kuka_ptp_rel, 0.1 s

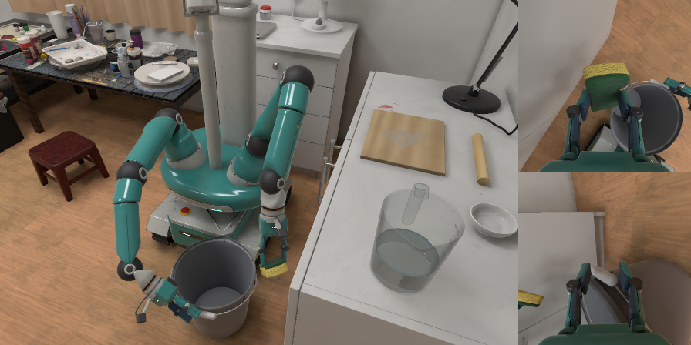R joints -13 88 50 51 45 154, 601 182 244, 1 82 -58, 1 -58 -82, 46. L joints 19 9 125 -56 24 58, 445 386 430, 36 17 -92, 53 -85 5, 46. Torso joints 20. Camera 1038 575 1254, -72 -29 -63, -37 93 0

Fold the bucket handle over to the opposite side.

R: PTP_REL {A1 -0.32, A2 -1.09, A3 0.69, A4 -0.58, A5 0.50, A6 -2.47}
L: GRIP(45.5)
